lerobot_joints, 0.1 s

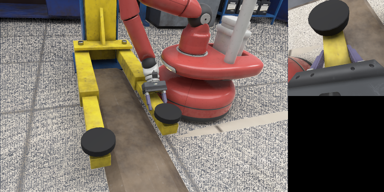R joints 4 68 8 138 117 46 -38, 305 189 124, 0 73 -68, 100 0 0, 68. Torso joints 54. Camera 671 885 686, -32 -77 -55, -94 32 9
{"j1.pos": 4.1, "j2.pos": 67.8, "j3.pos": 8.2, "j4.pos": 138.3, "j5.pos": 117.1, "j6.pos": 45.8, "j7.pos": -37.6, "grip.pos": 62, "t1.pos": 54.4}

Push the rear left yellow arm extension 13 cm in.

{"j1.pos": 5.2, "j2.pos": 67.4, "j3.pos": 7.0, "j4.pos": 138.6, "j5.pos": 115.3, "j6.pos": 45.4, "j7.pos": -37.3, "grip.pos": 98, "t1.pos": 54.4}
